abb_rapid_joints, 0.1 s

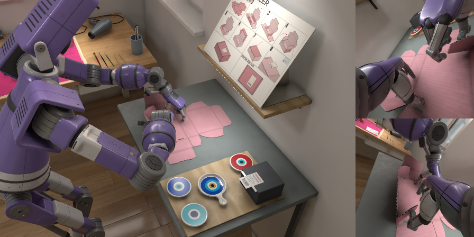R joints 77 41 -78 105 54 -41 9, 476 -19 847, 7 10 -99, 55 83 12, 32, tips 15 14 108, 16 79 109, 6 44 74, -10 40 66. L joints 65 22 -44 76 55 -60 -23, 575 61 817, 1 0 -100, -61 79 0, 40, tips 15 -6 125, 15 -79 125, 6 -43 74, -10 -40 65. Torso joints 450. Base. Camera 45 -1029 1891, 33 67 -66, 90 -44 0
T_ROB_R: MoveAbsJ [76.7,40.7,-77.6,104.9,53.8,-41.5,9.2], vmax, fine, tool0;
T_ROB_R: g_MoveTo 32.1;
T_ROB_R: Set_thumb [15.0,14.3,108.2];
T_ROB_R: Set_index [15.7,79.3,108.8];
T_ROB_R: Set_middle [6.2,43.5,74.3];
T_ROB_R: Set_ring [-10.0,40.4,66.4];
T_ROB_L: MoveAbsJ [64.7,22.2,-44.2,75.9,55.1,-60.4,-22.7], vmax, fine, tool0;
T_ROB_L: g_MoveTo 40.0;
T_ROB_L: Set_thumb [15.2,-6.2,124.6];
T_ROB_L: Set_index [15.5,-78.9,125.0];
T_ROB_L: Set_middle [6.4,-43.5,73.5];
T_ROB_L: Set_ring [-9.8,-40.4,64.7];
Set_torso [450.5];
Set_base [0.0,0.0,0.0];

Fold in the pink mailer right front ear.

T_ROB_R: MoveAbsJ [79.7,38.1,-81.1,101.9,61.4,-39.4,0.0], vmax, fine, tool0;
T_ROB_R: g_MoveTo 32.9;
T_ROB_R: Set_thumb [16.0,13.3,109.2];
T_ROB_R: Set_index [15.7,80.3,109.8];
T_ROB_R: Set_middle [6.2,43.5,75.0];
T_ROB_R: Set_ring [-10.0,41.2,65.9];
T_ROB_L: MoveAbsJ [63.9,21.9,-44.4,74.3,55.3,-58.9,-24.1], vmax, fine, tool0;
T_ROB_L: g_MoveTo 43.4;
T_ROB_L: Set_thumb [15.2,-6.4,124.9];
T_ROB_L: Set_index [15.5,-87.0,125.9];
T_ROB_L: Set_middle [6.4,-43.5,73.7];
T_ROB_L: Set_ring [-9.7,-40.4,64.8];
Set_base [-0.1,0.0,0.0];
